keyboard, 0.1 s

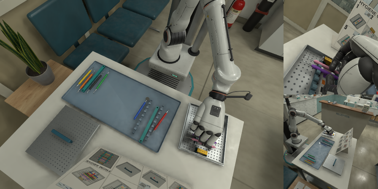R 303 663 132, -6 94 -33, -39 -33 -86, 3, tips 25 50 154, 26 85 157, 9 63 98, -14 57 86, -31 56 79. Base. Camera 682, 4 88 47, 100 -4 0

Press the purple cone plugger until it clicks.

> r2 ring 0 0 1 little 0 0 1
